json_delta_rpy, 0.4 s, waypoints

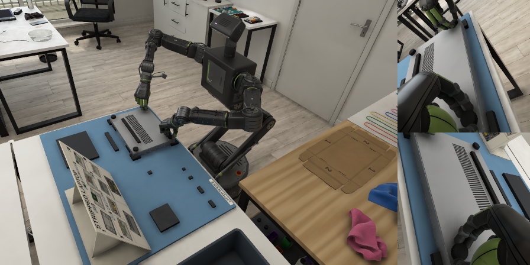R 470 -145 55, 0 -1 -100, 70 72 -1, 17, tips 11 31 123, 24 62 125, 7 64 125, -10 40 63, -21 39 57. L 470 149 55, 0 0 -100, -21 98 0, 17, tips 17 -30 124, 24 -63 126, 6 -62 125, -10 -40 63, -21 -39 57. Base. Camera 983 1070 954, -46 -62 -64, -83 55 7

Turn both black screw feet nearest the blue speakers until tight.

{"right": {"position": {"x": 1.8, "y": -0.2, "z": 0.1}, "rotation": {"roll": 0.4, "pitch": -0.3, "yaw": -18.7}, "grip": 0.02, "thumb": {"thumb_x": 8.8, "thumb_y": 21.3, "thumb_z": -7.5}, "index": {"index_x": -2.2, "index_y": -9.9, "index_z": -3.4}, "middle": {"middle_x": -1.5, "middle_y": -13.5, "middle_z": -5.6}, "ring": {"ring_x": 0.1, "ring_y": 0.0, "ring_z": -4.7}, "little": {"little_x": 0.9, "little_y": 1.0, "little_z": -2.7}}, "left": {"position": {"x": -0.1, "y": -0.5, "z": 0.1}, "rotation": {"roll": -0.3, "pitch": -0.2, "yaw": -18.4}, "grip": 0.02, "thumb": {"thumb_x": -2.4, "thumb_y": -22.0, "thumb_z": -7.9}, "index": {"index_x": -2.0, "index_y": 14.7, "index_z": -5.1}, "middle": {"middle_x": 0.1, "middle_y": 11.6, "middle_z": -5.1}, "ring": {"ring_x": 0.1, "ring_y": -0.5, "ring_z": -4.7}, "little": {"little_x": 0.6, "little_y": -0.7, "little_z": -3.0}}, "base": {"forward": 0.0, "left": -0.1, "turn_left": 0.0}}
